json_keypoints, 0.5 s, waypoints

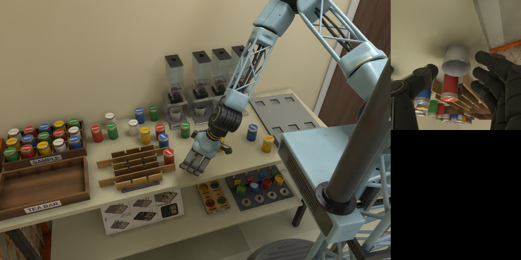R 416 444 61, 20 39 -90, -91 41 -2, 61, tips 0 -44 176, 30 40 178, 0 41 178, -30 41 178. Base. Camera -402 600 962, 73 -15 -66, -19 -98 1
{"arm": {"points": [392.0, 396.7, 168.9, 452.6, 427.1, 62.0, 378.8, 460.1, 60.1], "thumb": [0.0, -43.5, 176.4], "index": [30.3, 40.5, 178.4], "middle": [0.0, 40.6, 178.3], "ring": [-30.3, 40.8, 178.4]}, "base": [0.0, 0.0, 0.000]}

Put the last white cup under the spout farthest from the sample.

{"arm": {"points": [390.1, 396.9, 153.4, 444.3, 430.8, 46.7, 385.3, 457.2, 44.8], "thumb": [0.0, -34.3, 176.4], "index": [30.3, 32.8, 178.4], "middle": [0.0, 34.0, 178.4], "ring": [-30.3, 33.1, 178.5]}, "base": [0.4, 0.0, 0.000]}
